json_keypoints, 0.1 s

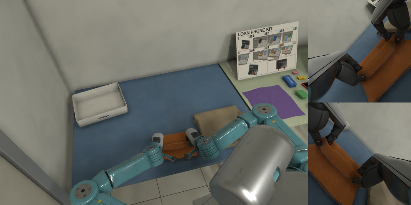R 496 -22 843, 20 -2 -98, 97 -10 20, 3, tips 16 33 125, 21 51 126, 6 52 126. L 527 123 842, 19 -7 -98, -91 35 -20, 1, tips 14 -35 124, 21 -51 126, 4 -51 126. Base. Camera 3 278 1781, 64 -18 -75, -33 -94 -6
{"right": {"points": [471.5, -20.4, 960.3, 484.6, -21.1, 840.5, 507.3, -23.4, 845.3], "thumb": [15.5, 33.3, 124.6], "index": [21.4, 50.9, 125.8], "middle": [5.7, 52.3, 126.1]}, "left": {"points": [504.5, 131.8, 959.7, 517.3, 126.5, 840.1, 536.5, 119.1, 844.3], "thumb": [13.8, -35.0, 124.2], "index": [21.4, -50.7, 125.8], "middle": [4.2, -51.2, 126.1]}, "base": [0.0, 0.0, 0.000]}

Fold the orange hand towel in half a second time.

{"right": {"points": [471.4, -20.6, 960.1, 486.1, -21.5, 840.6, 505.6, -23.3, 844.7], "thumb": [20.4, 73.4, 104.3], "index": [17.9, 22.6, 110.8], "middle": [4.9, 38.1, 118.1]}, "left": {"points": [505.8, 131.8, 959.8, 518.9, 126.5, 840.2, 537.2, 119.4, 844.2], "thumb": [19.9, -74.2, 104.3], "index": [18.1, -24.4, 111.6], "middle": [5.2, -36.0, 117.0]}}
